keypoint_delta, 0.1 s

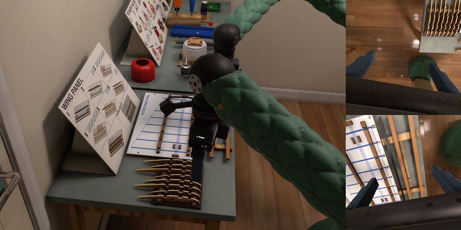R 186 735 1111, 0 100 0, 99 0 -11, 110. L 80 564 577, 0 100 0, 32 0 95, 110. Camera 878, 1 61 79, 100 -2 0

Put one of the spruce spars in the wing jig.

R493530483537501496465500504 L500500500501500500501500500
